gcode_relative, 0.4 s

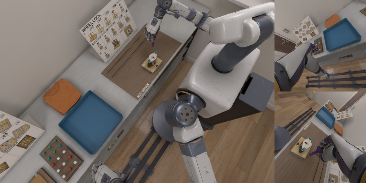R 451 -184 1059, 1 0 -100, 2 100 0, 11, tips 15 34 124, 21 60 126, 4 61 125, -12 55 121, -27 57 109. L 179 568 1148, 0 0 -100, -97 -23 0, 96, tips 15 12 123, 21 -106 124, 4 -106 125, -13 -107 122, -28 -104 102. Base. Camera 126 401 1880, 22 -25 -94, -81 -59 -3

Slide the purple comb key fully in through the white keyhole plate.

T1 G91 G1 X-35.5 Y40.1 Z-12.3 A0.0 B0.0 C0.0 S0.0
